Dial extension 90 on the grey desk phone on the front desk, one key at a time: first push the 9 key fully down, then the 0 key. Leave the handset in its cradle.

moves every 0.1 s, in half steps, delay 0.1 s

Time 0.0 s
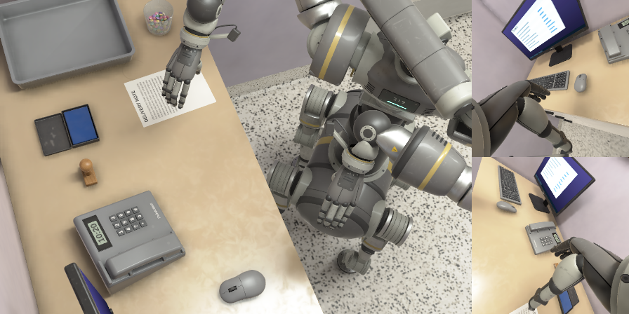C563 R500813448500600500459500409081t513490603i518589604m503590605r489590602l476588586e544763538 L577814380500600500541500591080t513510603i518411604m503410605r489410602l476412586e656771361

hold
Rt506503501i500503499m500501500
Rt531522501i501508497m500508499r500503499
Rt548548489i503520488m500521494r499511496l498504498
Rt541569472i504526481m500527489r497523487l495508494
Rt508573461i504523481m500524487r496525483l492513489
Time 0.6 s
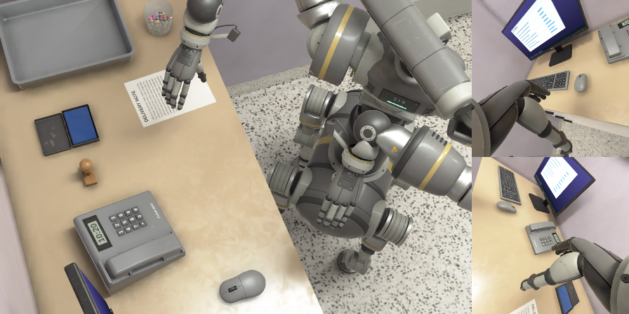C563 R500813448500600500459500409075t545511604i519598601m503600604r489594601l476589585e544763538 L577814380500600500541500591080t513510603i518411604m503410605r489410602l476412586e656771361

Rt487551470i502513487m500516489r497517487l492512488
Ri501504496m501508493l495505494
Rt490507497i499499501m500502498r500504496l498502498
Rt495495505i494480515m500478513r500493506l499499501
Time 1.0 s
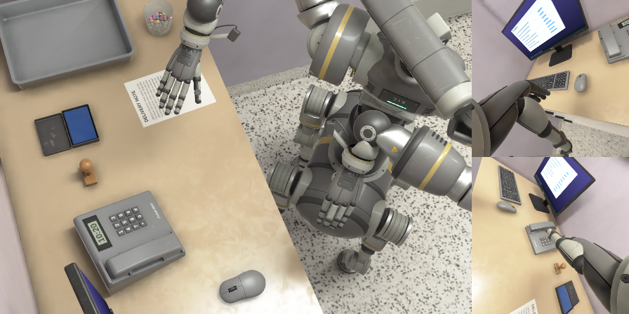C563 R500813448500600500459500409026t553583565i522617586m503625589r485619585l468600576e544763538 L577814380500600500541500591080t513510603i518411604m503410605r489410602l476412586e656771361

Rt493482510i492452522m500438513r502458518l502481510
Rt485471509i494435515m501418482r505424500l509447506
Rt476464500i498449504m502440460r506428466l513438480
Rt478470494i501474498m501475463r503460455l509459464
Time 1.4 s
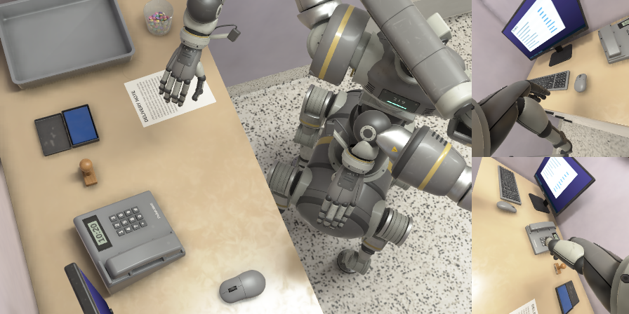C563 R500813448500600500459500409000t542568574i514571608m504561599r488573600l472574588e544763538 L577814380500600500541500591080t513510603i518411604m503410605r489410602l476412586e656771361

Rt485483496i500492498m501496484l507486473
Rt494493497i500496499m500499495
Rt496496498i500496499r500500498l501500495
R493506483499504502500i501496499e482504491
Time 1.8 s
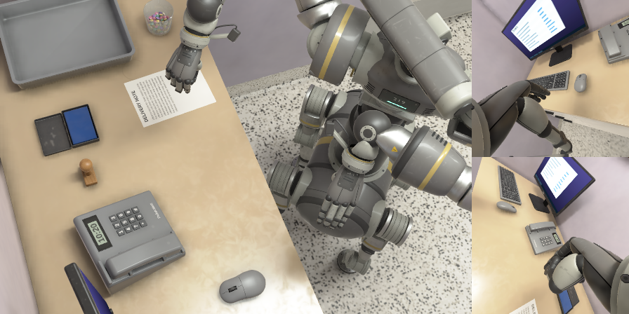C563 R500813448500600500459500409000t520540569i514544606m505537563r491533556l481532554e544763538 L577814380500600500541500591080t513510603i518411604m503410605r489410602l476412586e656771361

R479516456496512503500e459502475
R467526431493518505500e446486451
R460532418492520507500i500499500e446468429
R458532413492522507500e445464416
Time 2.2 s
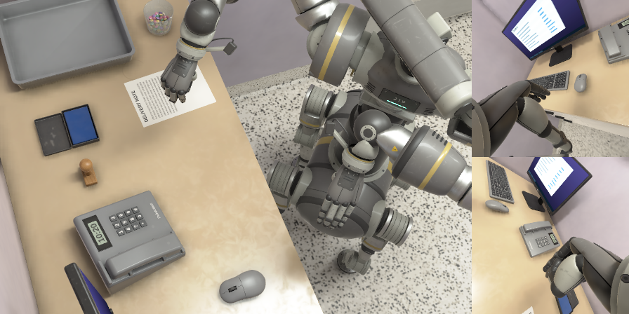C563 R496816439498600498452497412000t517537567i515541605m505536562r491533556l481532550e537762533 L577814380500600500541500591080t513510603i518411604m503410605r489410602l476412586e656771361

R458534413492522507500e441476411
R458538413491522509500e435500415
R457540415491522509500
R456544416489524508500
